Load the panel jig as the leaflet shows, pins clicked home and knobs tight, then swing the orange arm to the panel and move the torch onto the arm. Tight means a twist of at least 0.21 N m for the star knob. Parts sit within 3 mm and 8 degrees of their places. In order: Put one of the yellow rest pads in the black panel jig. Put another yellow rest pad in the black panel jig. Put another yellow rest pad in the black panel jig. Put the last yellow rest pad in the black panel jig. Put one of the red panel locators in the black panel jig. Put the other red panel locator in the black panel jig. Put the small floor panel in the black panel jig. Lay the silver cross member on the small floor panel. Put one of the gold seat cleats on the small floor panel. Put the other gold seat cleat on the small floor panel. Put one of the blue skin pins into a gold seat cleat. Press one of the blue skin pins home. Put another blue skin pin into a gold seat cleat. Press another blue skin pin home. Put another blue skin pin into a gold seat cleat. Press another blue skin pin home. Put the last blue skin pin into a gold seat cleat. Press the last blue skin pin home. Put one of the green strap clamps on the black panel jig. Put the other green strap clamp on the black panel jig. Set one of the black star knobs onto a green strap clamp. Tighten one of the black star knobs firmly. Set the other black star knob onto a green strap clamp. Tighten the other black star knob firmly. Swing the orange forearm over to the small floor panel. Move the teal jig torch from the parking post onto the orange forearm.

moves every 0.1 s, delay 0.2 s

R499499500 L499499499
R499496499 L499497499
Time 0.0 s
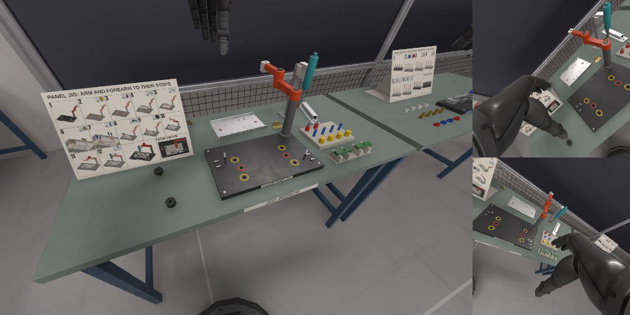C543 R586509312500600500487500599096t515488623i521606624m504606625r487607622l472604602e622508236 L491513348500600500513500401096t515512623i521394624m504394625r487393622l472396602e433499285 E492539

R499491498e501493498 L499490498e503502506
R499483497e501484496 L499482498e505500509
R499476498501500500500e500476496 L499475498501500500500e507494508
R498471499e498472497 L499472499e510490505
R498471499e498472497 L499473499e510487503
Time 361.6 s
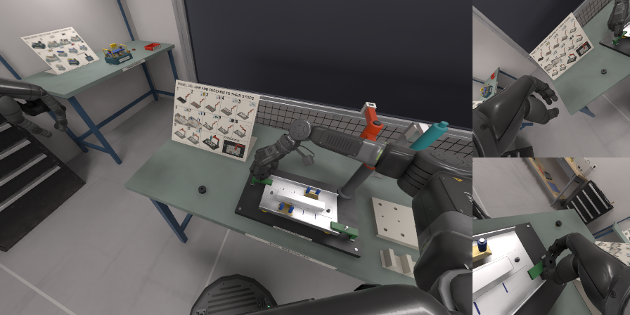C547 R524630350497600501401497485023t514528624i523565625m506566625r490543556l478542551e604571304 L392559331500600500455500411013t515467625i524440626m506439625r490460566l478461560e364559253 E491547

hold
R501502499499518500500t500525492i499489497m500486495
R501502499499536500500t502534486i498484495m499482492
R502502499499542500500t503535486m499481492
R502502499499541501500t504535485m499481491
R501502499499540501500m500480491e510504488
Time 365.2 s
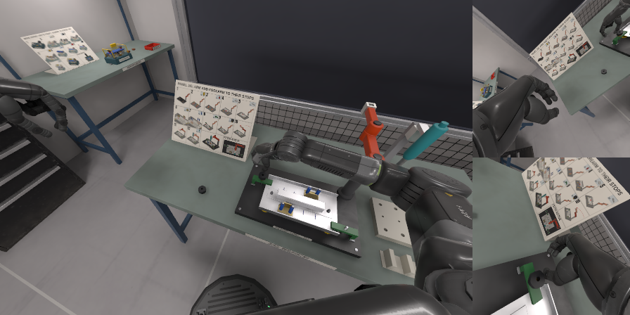C547 R523629360497600501460498592035t513527623i524577625m506577625r490540566l479539560e604580299 L392559331500600500455500411013t515467625i524440626m506439625r490460566l478461560e364559253 E491547

R496500484t503490501
R491500487t505492501
R487499493t507495501
R485499499t507498501
R486499507t505500500
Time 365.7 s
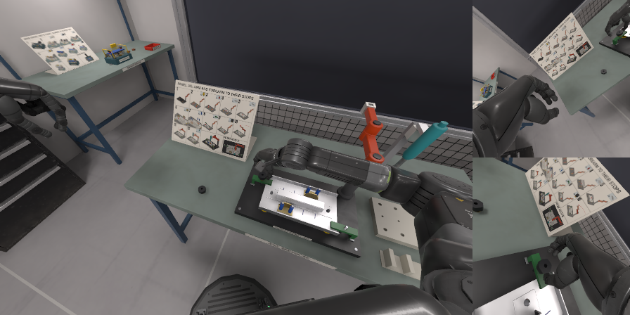C547 R523630354497600501460498591046t510516624i524577625m506577625r490540566l479539560e606581296 L392559331500600500455500411013t515467625i524440626m506439625r490460566l478461560e364559253 E491547

R489499512t505503500
R493498516t503507500
R499498517t501510500
R505498516t497512499
R511499513t494512499
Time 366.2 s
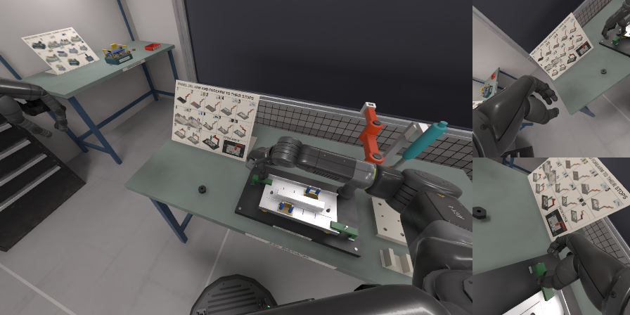C547 R517630357497600500459499591054t520508625i524577625m506577625r490540566l479539560e601583301 L392559331500600500455500411013t515467625i524440626m506439625r490460566l478461560e365559253 E491547

R517500508t492508499e508492497
R519500501t490503500
R518501493t489498500
R514502486t491493501
R509502482t494490501
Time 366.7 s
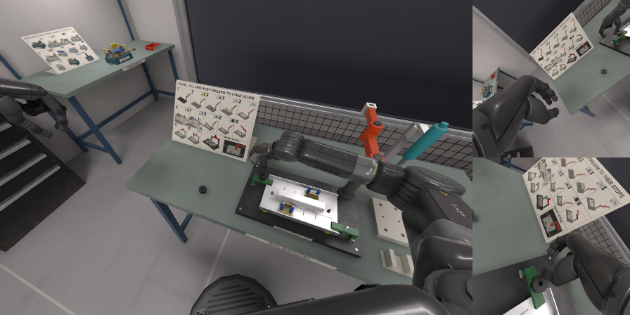C547 R521629361497600501460498592035t519527623i524577625m506577625r490540566l479539560e603581300 L392559331500600500455500411013t515467625i524440626m506439625r490460566l478461560e365559253 E491547

R503501481t498487502
R497500483t502488501
R491500487t505491501
R488499494t506495501
R487499500t505500500
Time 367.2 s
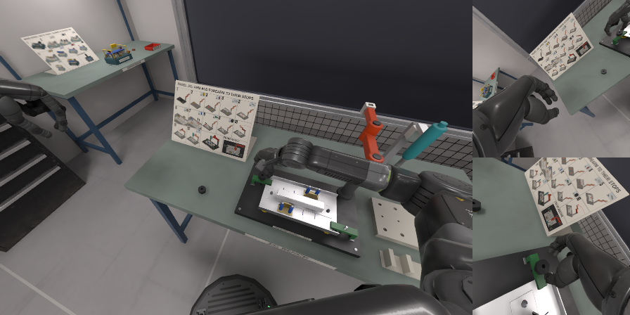C547 R524630355497600501460498591044t508517624i524577625m506577625r490540566l479539560e607580296 L392559331500600500455500410013t515467625i524440626m506439625r490460566l478461560e364559253 E491547

R488499507t503503500
R490499512t502505500
R494498516t502509500
R499498518t500512500
R506499517t497514499
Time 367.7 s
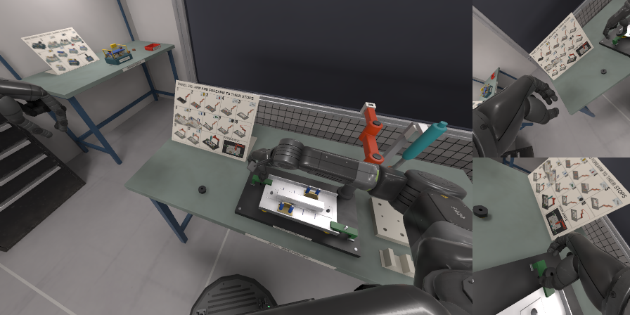C547 R518630355497600500459499591053t516508625i524577625m506577625r490540566l479539560e602583300 L392559331500600500455500411013t515467625i524440626m506439625r490460566l478461560e364559253 E491547

R511499514t494511499
R517499508t491508499
R519500500t491502499
R517501491t494498500
R513500486t496494500
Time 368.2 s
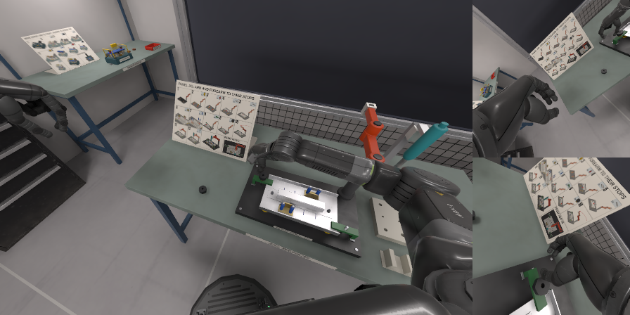C547 R520630362497600501460498592037t517525624i524577625m506577625r490540566l479539560e602582301 L392559331500600500455500410013t515467625i524440626m506439625r490460566l478461560e365559253 E491547

R507500483t498491501
R502500482t501491501
R496500484t503490502
R491499487t505491502
R487499493t507494501e494501506
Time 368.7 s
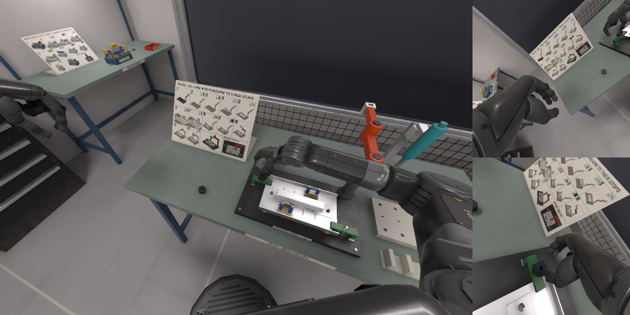C547 R525630356497600501460498591039t509522623i524577625m506577625r490540566l479539560e607581296 L392559331500600500455500410013t515467625i524440626m506439625r490460566l478461560e364559253 E491547

R485499499t507498500
R487499507t503502500
R489499512t503505500
R494499516t501507500
R499498517t499510499
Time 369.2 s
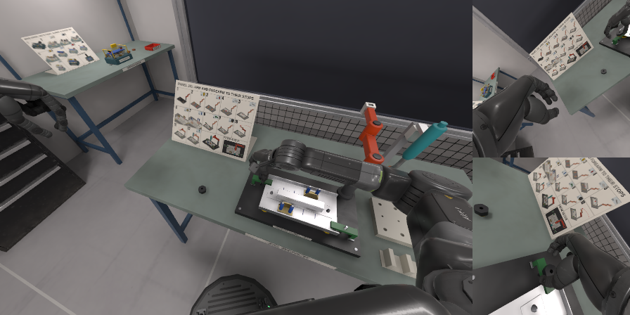C547 R519630354497600501459498591051t516511625i524577625m506577625r490540566l479539560e603582299 L392559331500600500455500411013t515467625i524440626m506439625r490460566l478461560e364559253 E491547

R506498517t496512499
R512499514t493512499
R517500508t491507499
R519501500t490502500
R518501492t492497500
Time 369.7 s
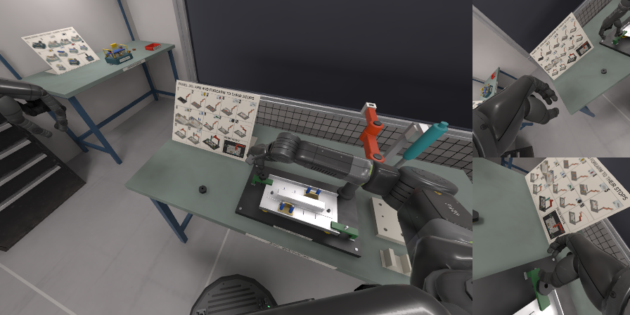C547 R518630361497600501460498592041t521521624i524577625m506577625r490540566l479539560e601582302 L392559331500600500455500410013t515467625i524440626m506439625r490460566l478461560e365559253 E491547

R514501488t494494501
Rt497491501
Rt500489501
Rt502490501
Rt504492501
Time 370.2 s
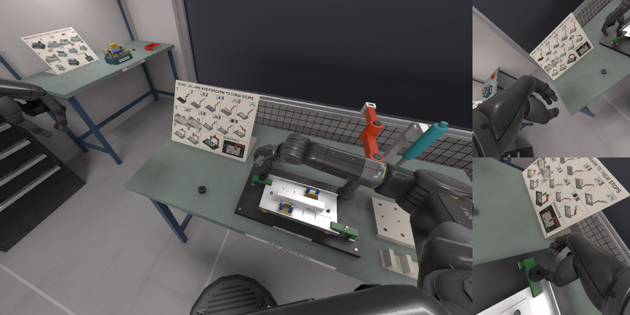C547 R524630359497600501460498592037t510524623i524577625m506577625r490540566l479539560e605580298 L392559331500600500455500411013t515467625i524440626m506439625r490460566l478461560e364559253 E491547

R501499498t505495501
R501499492t506497501
R501499486t506498501
R498499483t506499501
R494499485t507499500
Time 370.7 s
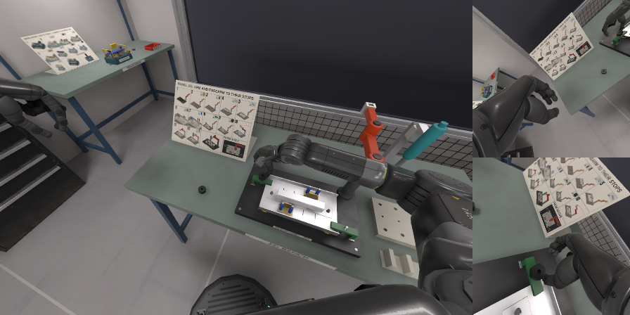C547 R525630358497600501459498591047t511515624i524577625m506577625r490540566l479539560e606580297 L392559331500600500455500411013t515467625i524440626m506439625r490460566l478461560e364559253 E491547

R489499491t506501500
R487499497t501503500
R487499504t498504500
R489499509
R492499514t498505499
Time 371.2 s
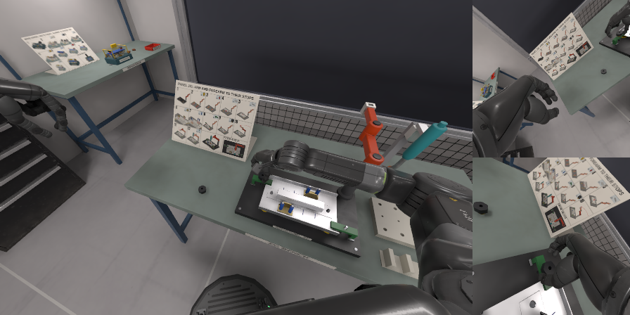C547 R521630353497600501459498591048t518514625i524577625m506577625r490540566l479539560e605582298 L392559331500600500455500410013t515467625i524440626m506439625r490460566l478461560e364559253 E491547

R496499517t498508499
R503499518t497510499
R509499516t494509499e502493503
R515499511t491508499e507492499
R519499504t490504499
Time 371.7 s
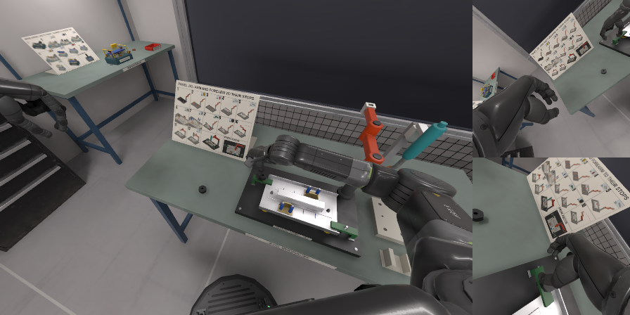C547 R517630359497600500460498591047t521514625i524577625m506577625r490540566l479539560e600583302 L392559331500600500455500411013t515467625i524440626m506439625r490460566l478461560e365559253 E491547

R519500495t492499500
R516501489t494495500
R511501484t497492501
R506501482t500489501
R500500482t503489502
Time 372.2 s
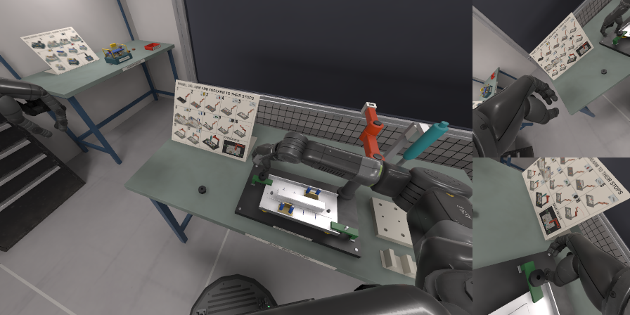C547 R523630360497600501460498592034t511527623i524577625m506577625r490540566l479539560e604580299 L392559331500600500455500411013t515467625i524440626m506439625r490460566l478461560e364559253 E491547

R494500484t504490501
R489499490t506493501
R486499496t506497501
R487499503t503502500
R489499509t503505500
